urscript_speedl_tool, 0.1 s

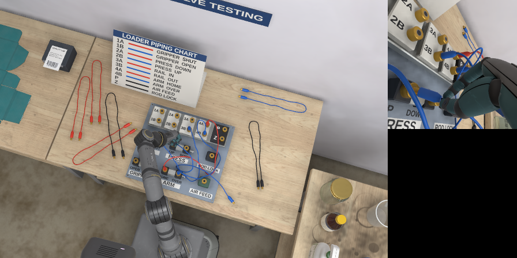R -47 1861 493, 29 91 -29, 73 -1 69, 0, tips 13 35 104, 14 47 105, 6 36 57. Base. Camera 1957, 2 96 29, 100 -2 0

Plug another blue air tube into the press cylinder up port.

speedl(in_tool([0.022, -0.003, -0.016, 0.00, 0.00, 0.00]), a=5)
rq_move(255)
set_thumb([0.000, 0.000, 0.000])
set_index([0.000, 0.000, 0.000])
set_middle([0.000, 0.000, 0.000])
set_base([0.000, 0.000, 0.00])
